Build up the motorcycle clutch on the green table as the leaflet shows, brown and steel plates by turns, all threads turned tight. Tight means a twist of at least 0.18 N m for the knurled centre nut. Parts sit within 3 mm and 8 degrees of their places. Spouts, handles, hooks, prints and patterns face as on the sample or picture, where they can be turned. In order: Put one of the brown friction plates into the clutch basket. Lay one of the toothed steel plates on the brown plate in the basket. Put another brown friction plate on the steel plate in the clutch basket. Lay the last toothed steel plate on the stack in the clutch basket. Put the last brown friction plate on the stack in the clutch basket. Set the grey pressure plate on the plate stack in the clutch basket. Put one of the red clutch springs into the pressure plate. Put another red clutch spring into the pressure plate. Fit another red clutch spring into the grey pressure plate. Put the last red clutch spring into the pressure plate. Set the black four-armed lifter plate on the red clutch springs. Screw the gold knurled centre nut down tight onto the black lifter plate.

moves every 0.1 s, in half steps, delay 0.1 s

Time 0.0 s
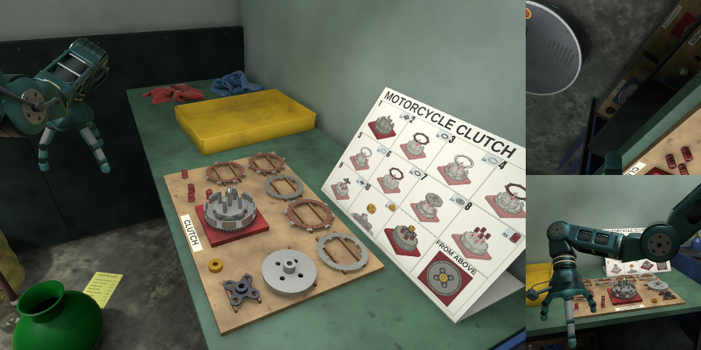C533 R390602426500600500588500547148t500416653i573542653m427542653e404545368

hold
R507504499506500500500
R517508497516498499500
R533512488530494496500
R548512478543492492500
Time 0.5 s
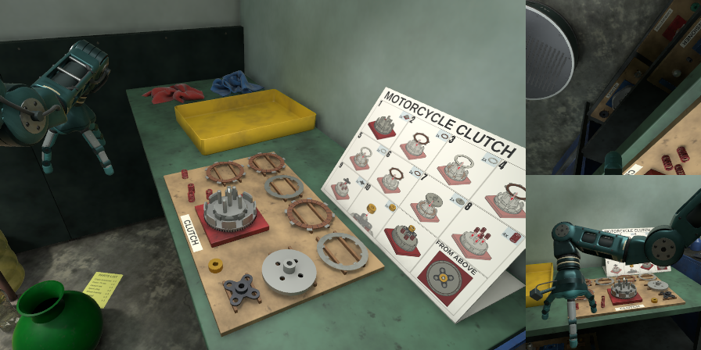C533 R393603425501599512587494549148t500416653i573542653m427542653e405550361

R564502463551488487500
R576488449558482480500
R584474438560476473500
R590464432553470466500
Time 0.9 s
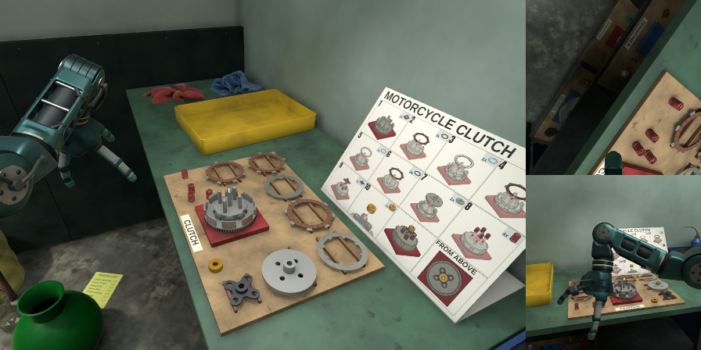C533 R409601416509586551578462550148t500416653i573542653m427542653e407564334

R592462431542462457500
R593466435532454450500
R593470438519448445500
R593474441508444442500
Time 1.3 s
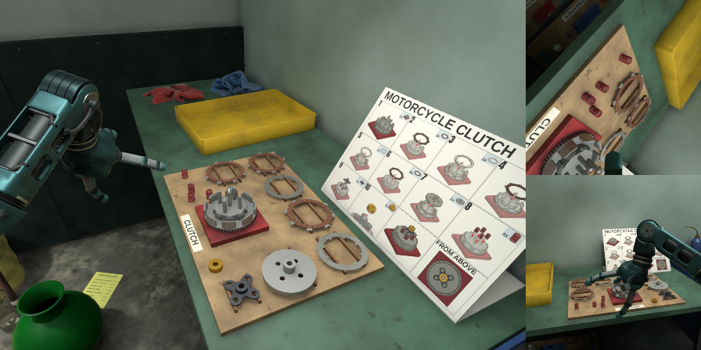C533 R429593402513566574540428557148t500416653i573542653m427542653e404567314

R591476442498442443500
R593476441491440445500
R593470441484440446500
R594464439480442447500
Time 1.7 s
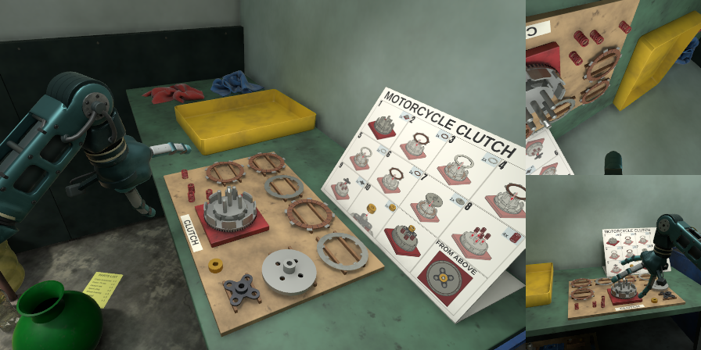C533 R448587389506565575483426565148t500416653i573542653m427542653e404567312

R596458438474444450500
R594454439468446453500
R594454439461446457500
R596456441457448461500
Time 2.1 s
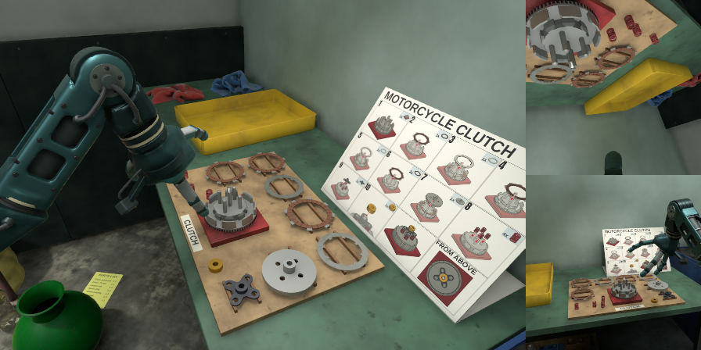C533 R467579375501580561435455561148t500416653i573542653m427542653e414566319

R594458442450450468500
R594462445442450475500
R587464449442452483500
R574466456446458491500
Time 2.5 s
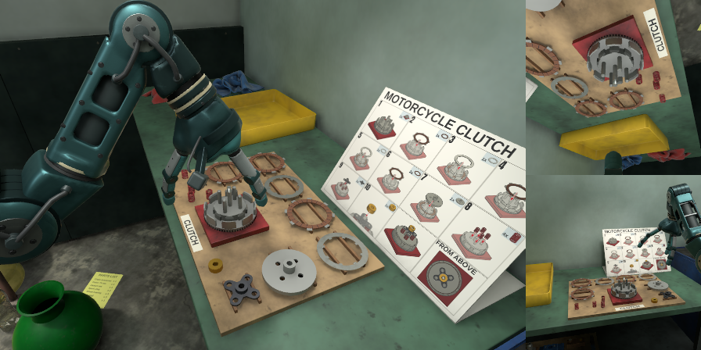C533 R486571362501596526410489542148t500416653i573542653m427542653e430560329

R557470464455466496500
R540476475466476499500
R523484483479486498500
R509492494
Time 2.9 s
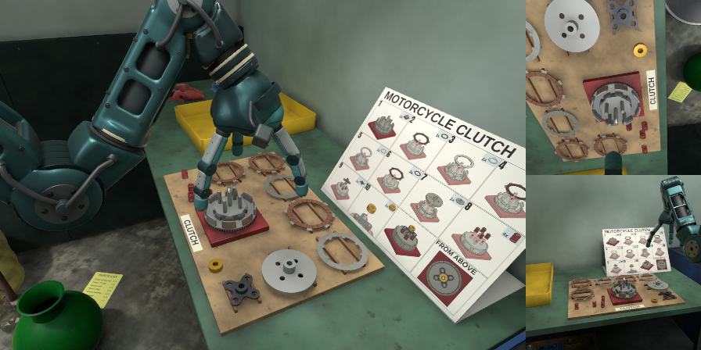C533 R496566355500600501403499525148t500416653i573542653m427542653e439555334

hold
hold
R500500500
B502500503
B506500513
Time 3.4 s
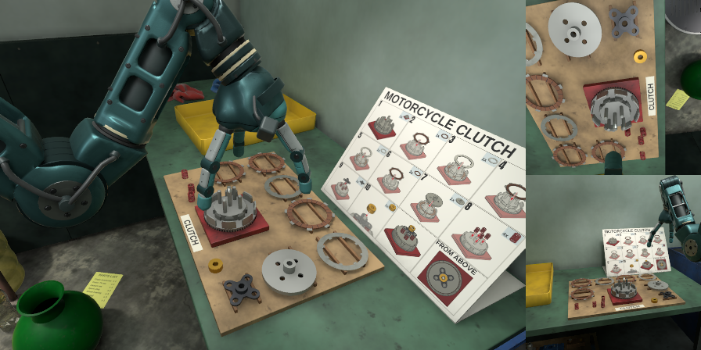C533 R496566355500600500403500525148t500416653i573542653m427542653e439555334

B513500527
R501502504 B520501542
B526501554
R504502507 B531502563
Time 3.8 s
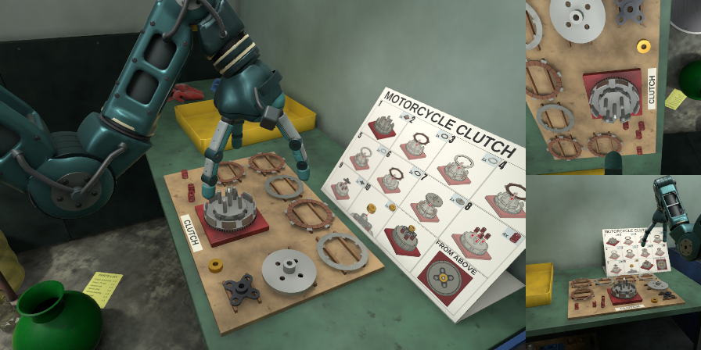C533 R495566368500600500401500516148t500416653i573542653m427542653e442555344

B534502569
R499500503 B537502574
R498500501500498500500 B537503576
B536503575
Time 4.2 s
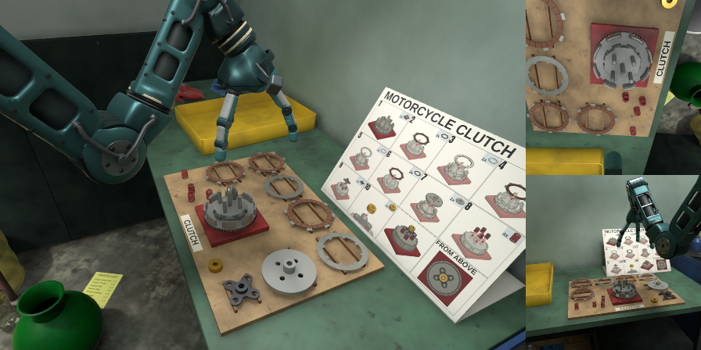C533 R492566398500600500400500495148t500416653i573542653m427542653e444555364

R498500501 B534502570
B531502560
B526502553
B520501542
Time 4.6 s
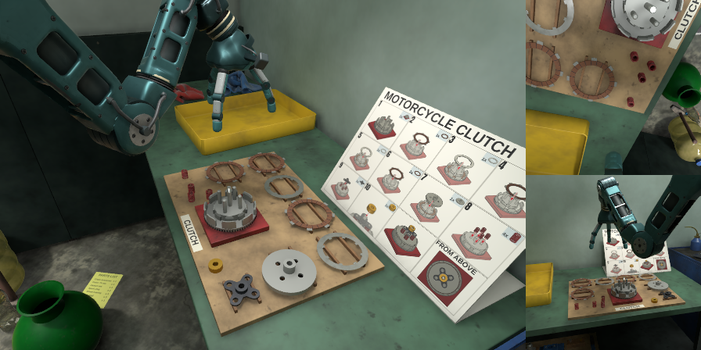C533 R482566426500600500403500474148t500416653i573542653m427542653e442555381

B514501527
R499498494 B507501513
R503498493500502500500
hold
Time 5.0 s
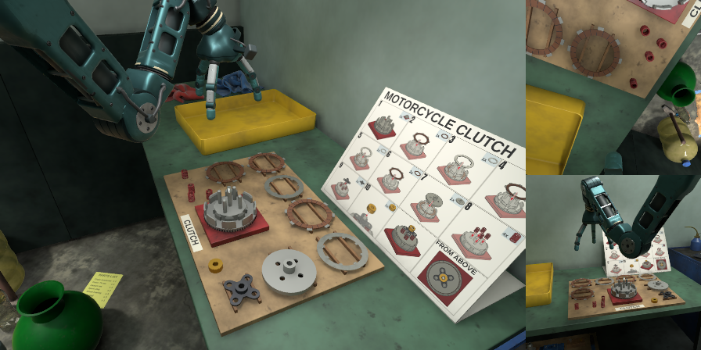C533 R477566435500600500405500468148t500416653i573542653m427542653e441555386

hold
hold
hold
B500500500
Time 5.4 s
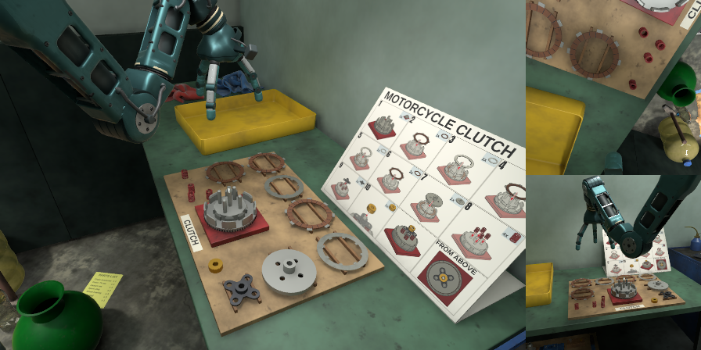C533 R477566434500600500405500469148t500416653i573542653m427542653e441555386

E488501
E461503
E427505
E399507
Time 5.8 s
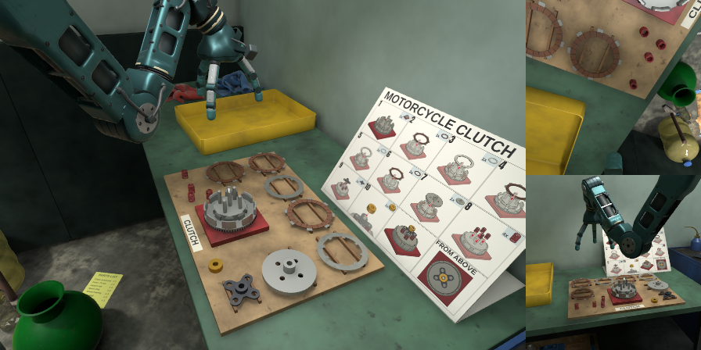C533 R477566434500600500405500469148t500416653i573542653m427542653e441555386

E386508
E393508
E419506
hold
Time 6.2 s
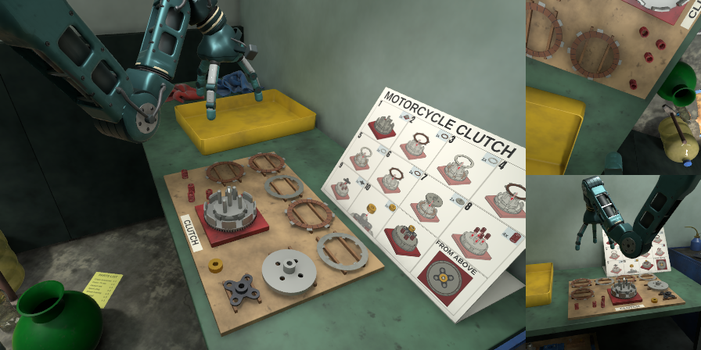C533 R477566434500600500405500469148t500416653i573542653m427542653e441555386

hold
hold
hold
hold
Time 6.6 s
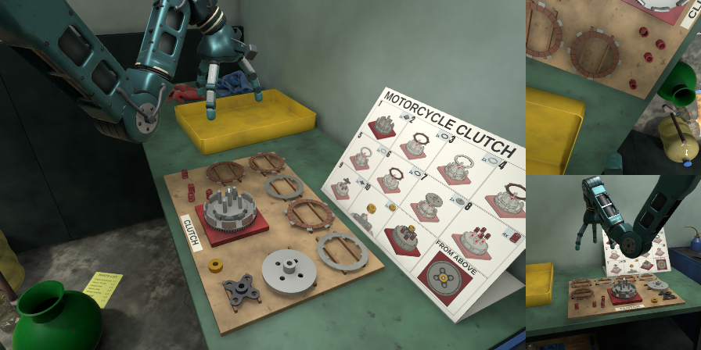C533 R477566434500600500405500469148t500416653i573542653m427542653e441555386

hold
hold
R500504500
R500516500e500516500
R500532500e502534501
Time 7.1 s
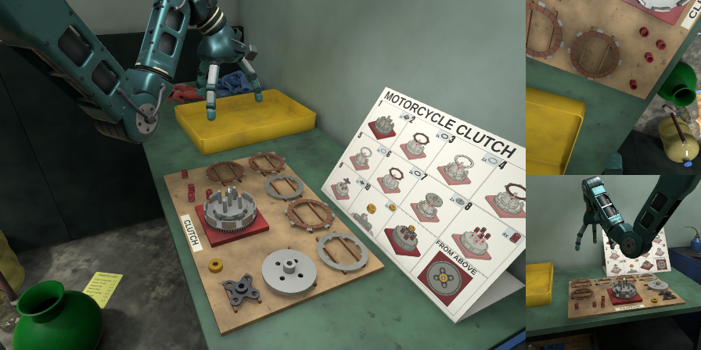C533 R477568434500600500405500469148t500416653i573542653m427542653e441556386

R500540500e502542501
R500534500e502536501
R500522500e502524501
hold
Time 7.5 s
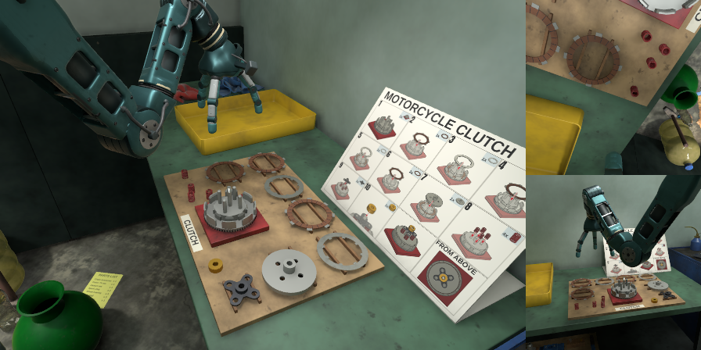C533 R477575434500600500405500469148t500416653i573542653m427542653e441564386

hold
hold
hold
Rt500504500
Rt500511503
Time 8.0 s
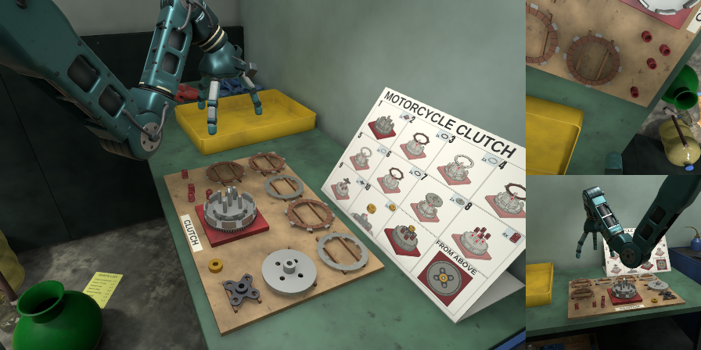C533 R477575434500600500405500469148t500416653i573542653m427542653e441564386

Rt500522506
Rt500522505
Rt500516502
Rt500509500
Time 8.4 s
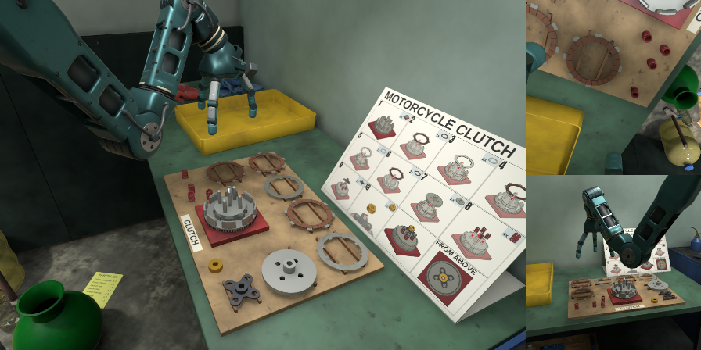C533 R477575434500600500405500469136t500439658i573542653m427542653e441564386

Rt500507499
Rt500507499
Rt500507498
Rt500507498
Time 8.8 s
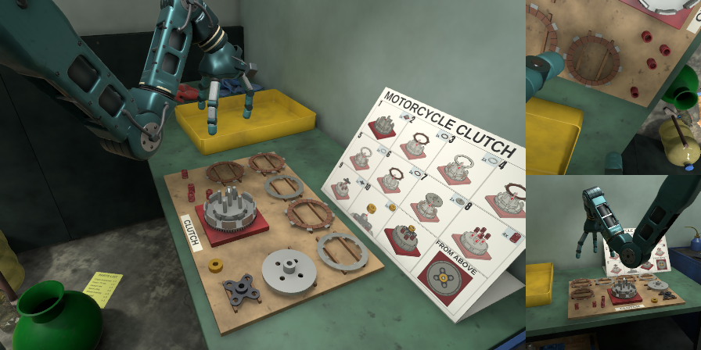C533 R477575434500600500405500469129t500449657i573542653m427542653e441564386

Rt500507498
Rt500507497
R503500500t500507497
R512506495500502500500t500506497
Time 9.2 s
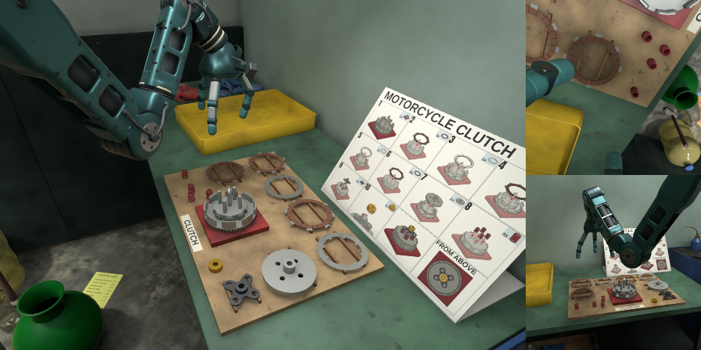C533 R477575434500600500405500469123t500459654i573542653m427542653e441564386

R528514487500506500500
R548526476500510500500
R566534467500514500500
R578542462500518500500t500499501
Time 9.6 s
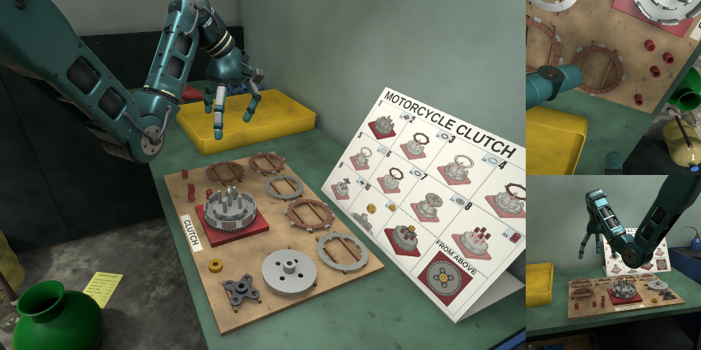C533 R485579430500600500403500474120t500463652i573542653m427542653e444565382

R584544459500518500500
R584544459500518500500
R584546459501518498500t500499500
R585546461500520497500
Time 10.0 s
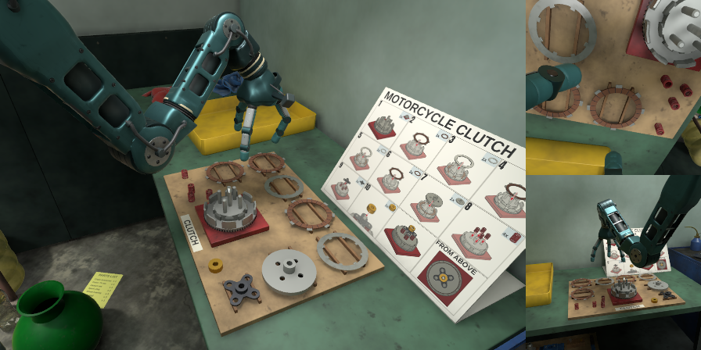C533 R503588422499600500401499487121t500462652i573542653m427542653e450565377

R584548459500520497500
R583550461500518497500
R580554461500518500500
R577558464500518500500
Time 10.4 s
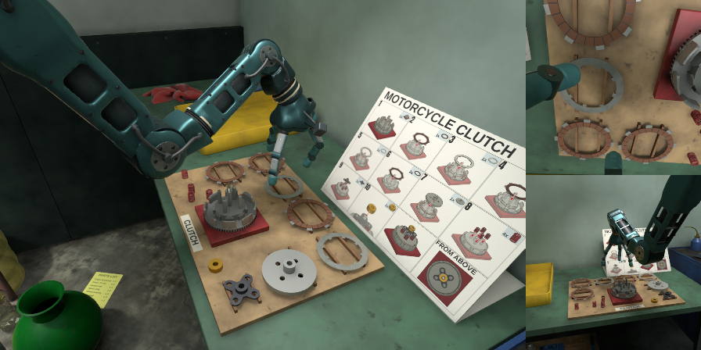C533 R523601412499600500400499503121t500462652i573542653m427542653e457564374

R573564466500518497500
R565566469
R554560475501504498500
R534548485
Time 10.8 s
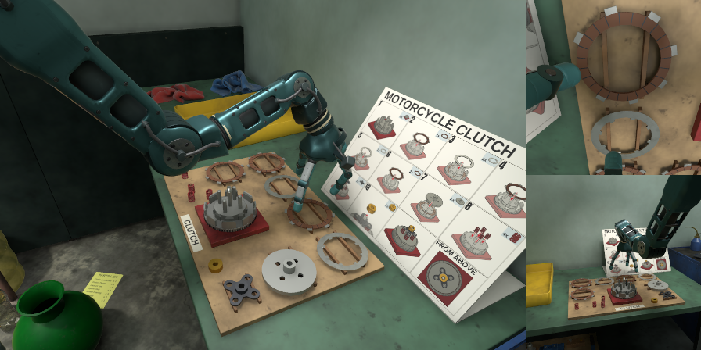C533 R535613406499600499401499511121t500462652i573542653m427542653e464561372

R517534493
R504518498
hold
hold
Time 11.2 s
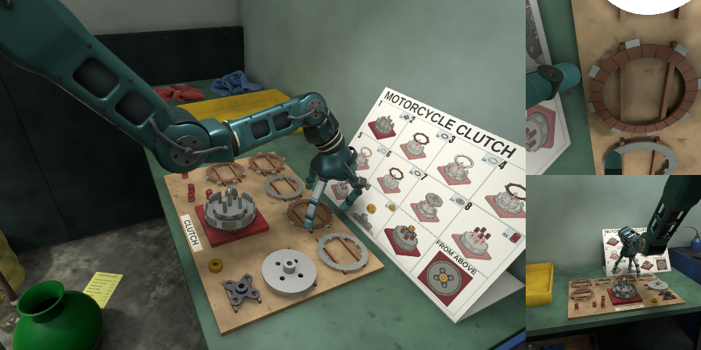C533 R539619404499600500401499511121t500462652i573542653m427542653e465560372

hold
R500510503t500502499
R502520504
R502526504
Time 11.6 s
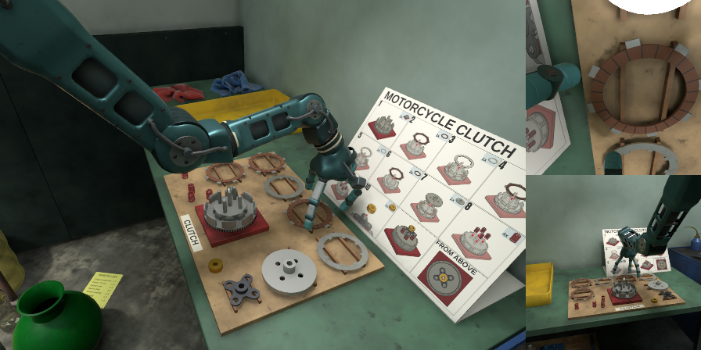C533 R539620405499600500401499511120t500463652i573542653m427542653e465560372

R502526501
R500522500
R500516500
R500510500
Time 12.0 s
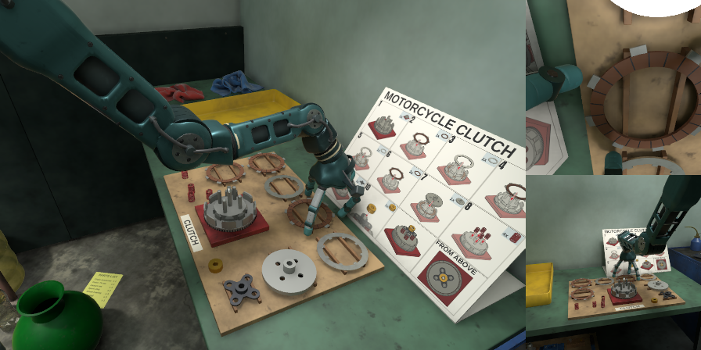C533 R539625405500600500401500511120t500464651i573542653m427542653e466559373

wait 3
Ri496498500m503498500
hold
Ri496498500m504498500
Ri495497501m505497501
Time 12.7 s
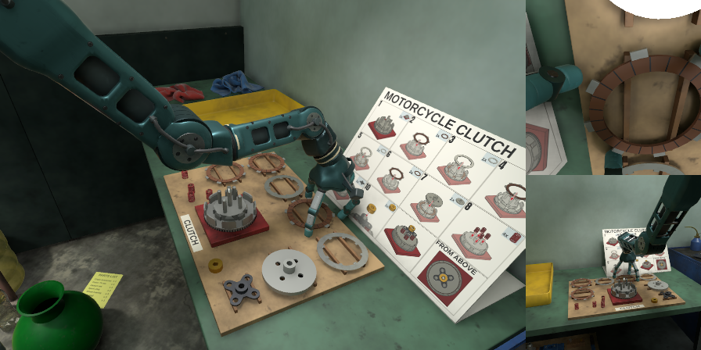C533 R539626405500600500401500511113t500464651i568539653m432540653e466559373

Ri494497501m505497501
Ri493496501m507496501
Rt500499501i492495502m508496502
Ri489494503
Rm507496502
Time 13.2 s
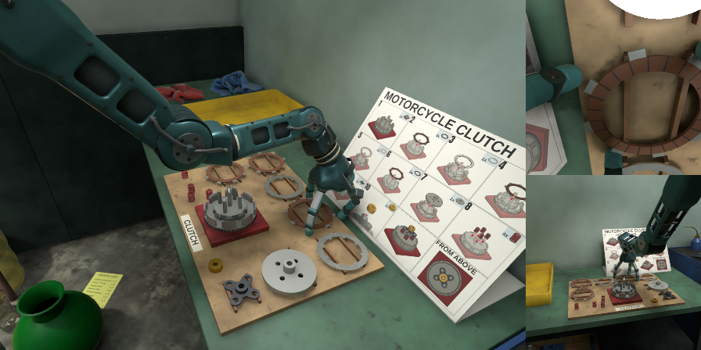C533 R539626405500600500401500511112t500463652i566538653m432539653e466559373

Rt500499500i489494502
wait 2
R500488500
R499472502
R490452499498502499500
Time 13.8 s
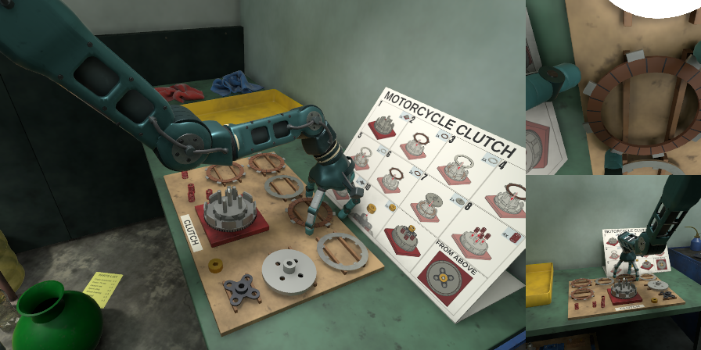C533 R539623405500600500401500511112t500462652i566538653m432539652e465560372

R476436497498506499500
R460422494500510500500
R446416492502510501500
R431428490499512502500
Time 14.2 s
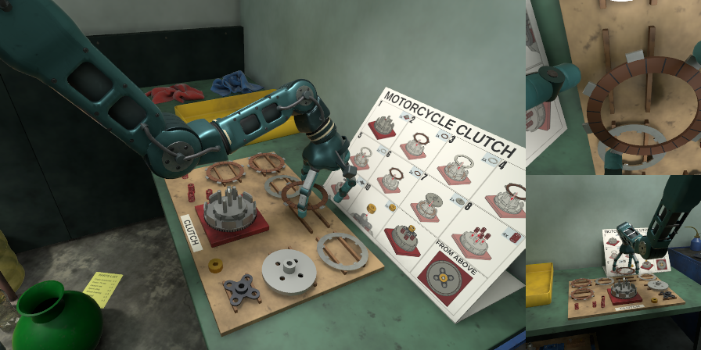C533 R531608404501600500402501517112t500462652i565538653m432540652e460563371

R417444488499512502500
R406464486499512502500
R400480487499512502500
R394492487500512503500
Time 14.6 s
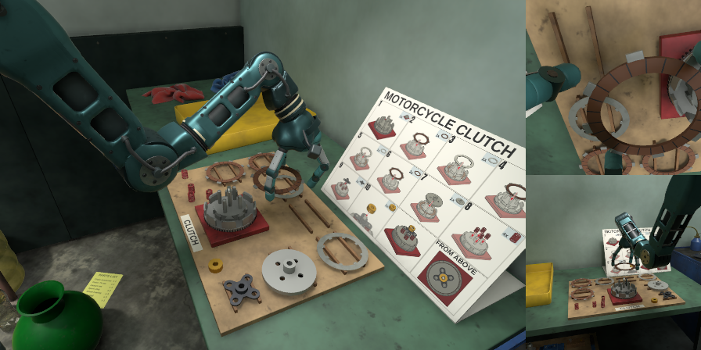C533 R512599402501600500403501526112t500462652i565538653m432540652e448569367

R397500487500512503500
R410512487499512502500
R427526489499510502500
R457532494
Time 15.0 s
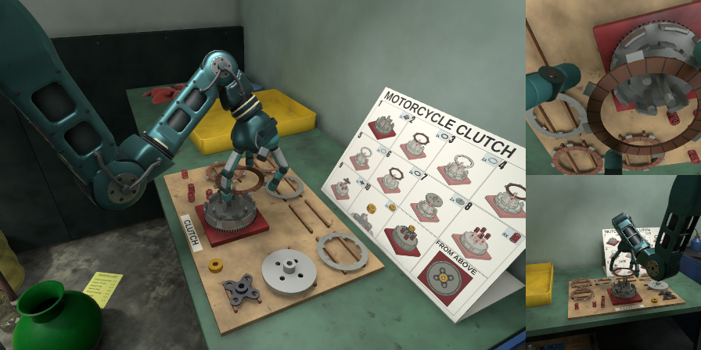C533 R493601399501600500406501534112t500462652i565538653m431540652e436573361

R483532498
R498520499
hold
hold
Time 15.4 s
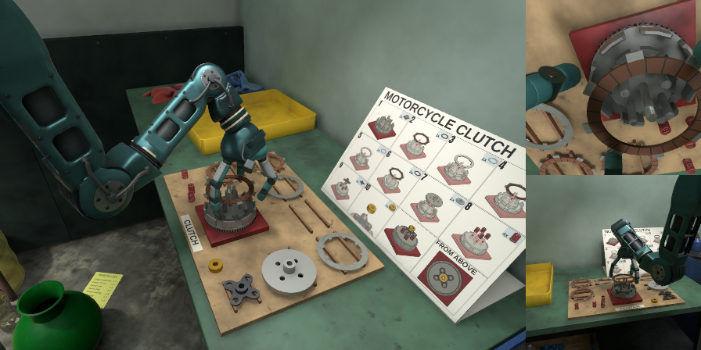C533 R491605399500600500406500534112t500462652i565538653m431540652e434574359

hold
R497508500499502502500
R498520499
R497532497500502500500
R497536497500504500500
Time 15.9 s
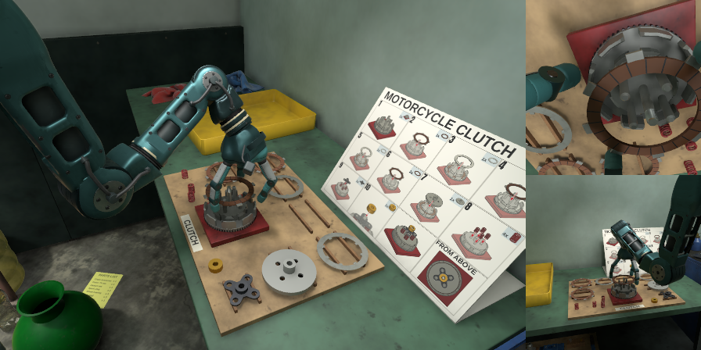C533 R491608398500600499406500535112t500462652i565538653m431540652e433574358

R497530497
R500522500
R500512500
hold
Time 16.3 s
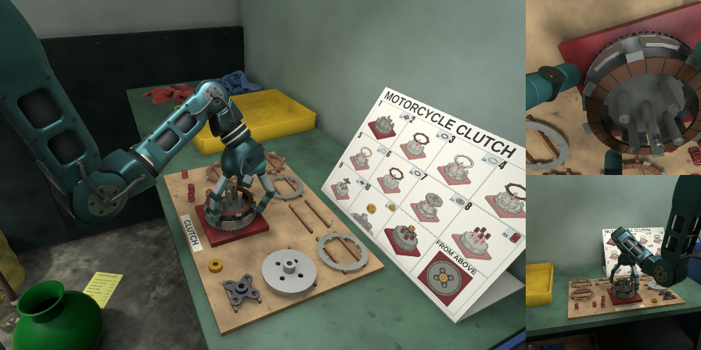C533 R490614398500600499407500537112t500462652i565538653m431540652e432575357

hold
R500500500
R498502499
R498508499
R500512500
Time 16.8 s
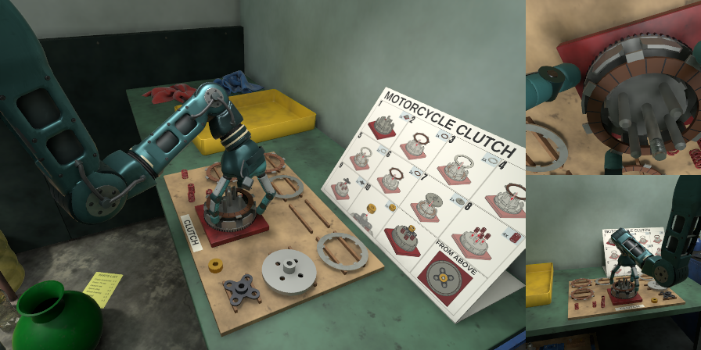C533 R490615398500600499407500536112t500462652i565538653m431540652e432575357

R500514500
R500514500
R500512500
R500510500
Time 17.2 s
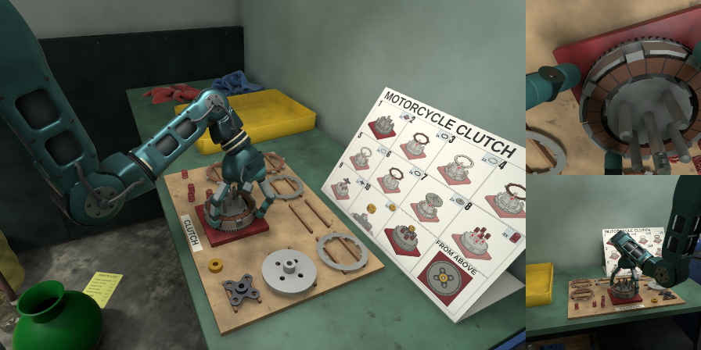C533 R490618398500600499407500537112t500462652i565538653m431540652e432575356

R500506500
hold
hold
Ri500500501m499501501
Ri498499502m501500501
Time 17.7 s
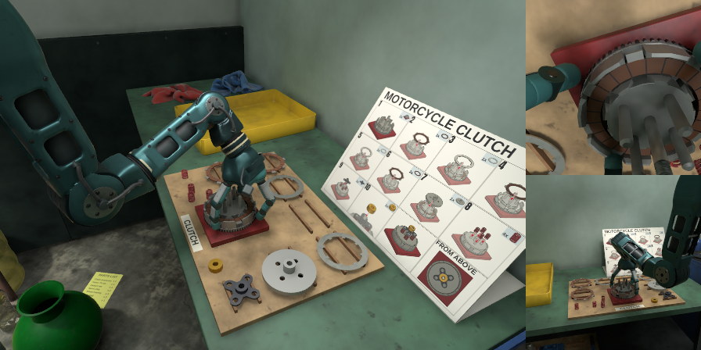C533 R490619398500600499407500536112t500462652i565538653m431540652e431575356

Ri495497503m502499502
Ri495497503m502499502
R500500500i496498503
Ri499499502m500500501
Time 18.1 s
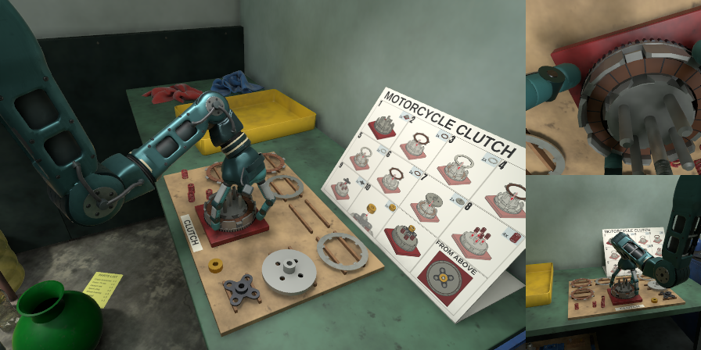C533 R490619398500600499407500537113t500462652i565538655m429541653e431575356

hold
R500500500
Ri508505496m498501498
Rm495503496
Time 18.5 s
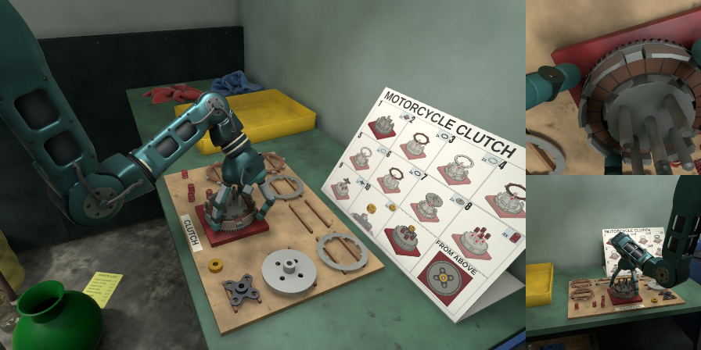C533 R490619398500600499407500537114t500462652i566538656m429541654e431575356

hold
Rm499501499
R500498500m501499501
R500484500t500501500i499500500m502499502
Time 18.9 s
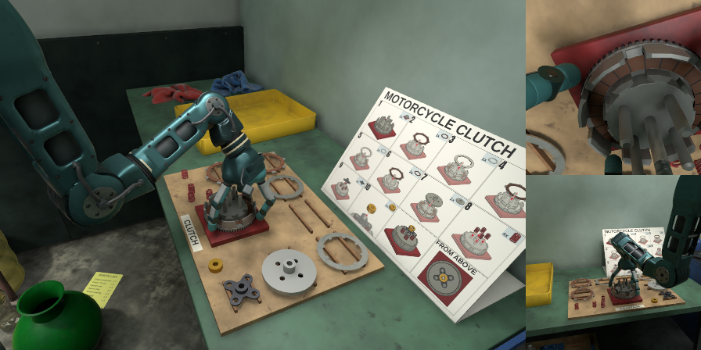C533 R490619398500600499407500536123t500462652i574543652m425543651e431575356

R500466500
R500442500t500502499
R505422504
R521424521500506500500
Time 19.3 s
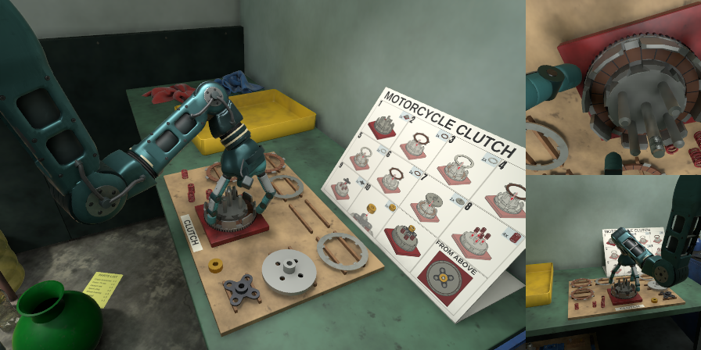C533 R490610398500600500407500537120t500463652i573542652m427542652e434574359

R542440540500510500500
R560468558500512500500
R574490570500514500500
R577506573500514500500
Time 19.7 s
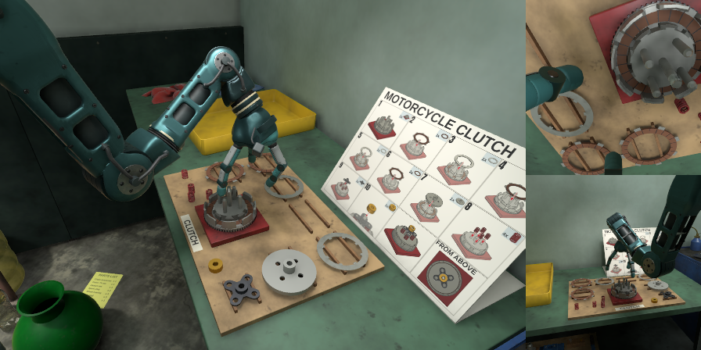C533 R500599407500600500410500543120t500464651i573542652m427542652e446568372

R575516572500514500500
R570534569501514498500
R562552563501514498500
R550566549501512498500
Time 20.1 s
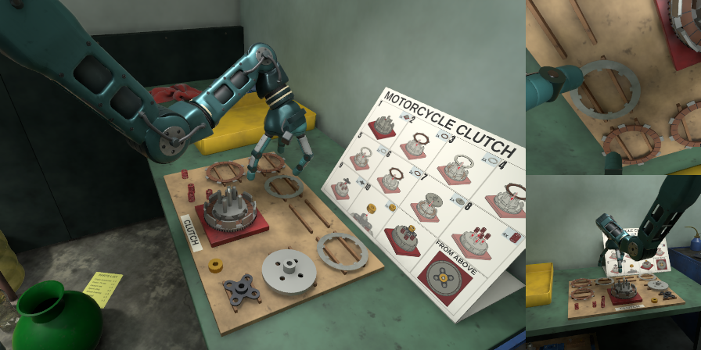C533 R516604422500600499415500552120t500464651i573542652m427542652e459557385

R538570536501510498500
R521558521
R509540511
R500520503
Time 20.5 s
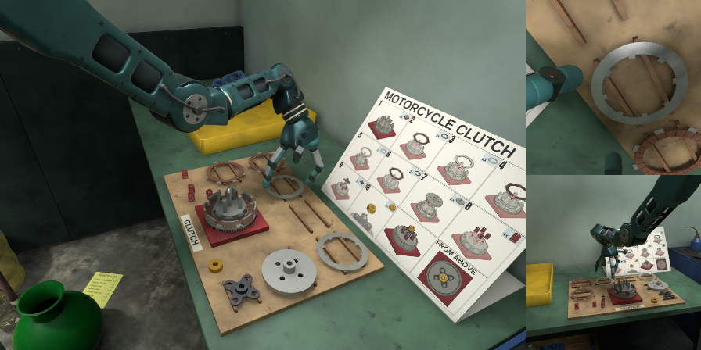C533 R523617429499600499418500557120t500464651i573542652m427542652e464550391

hold
hold
R500502500
hold
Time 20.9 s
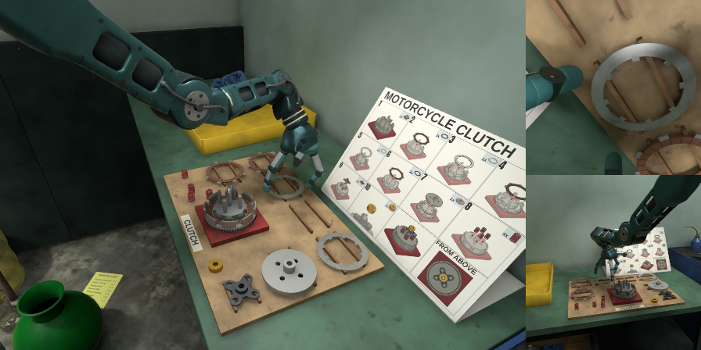C533 R522618429500600500418500557120t500464651i573542652m427542652e464550391

hold
R500510500
R500520500
R500526500
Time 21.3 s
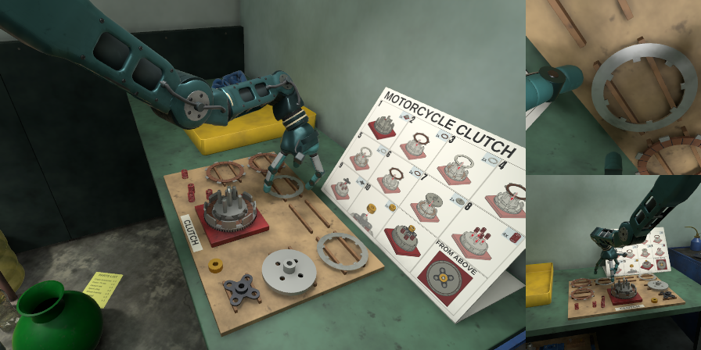C533 R522620429500600500418500557120t500464651i573542652m427542652e465549392

R500526500
R502524501
R502516501
R500508500
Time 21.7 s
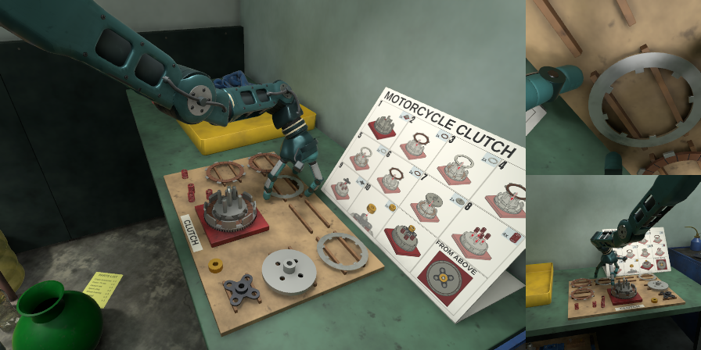C533 R523625429500600500418500557120t500464651i573542652m427542652e466547393

hold
hold
hold
Ri495497501m503498500
Ri490494503m509495503
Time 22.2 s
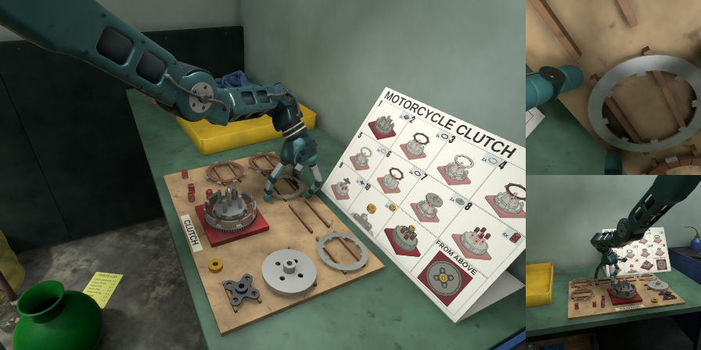C533 R523626429500600500418500557119t500464651i573542652m427542652e466547393

Ri490494503m509495503
Ri491495502m509495502
Ri493496501
Rt500499500i495497500m505497500
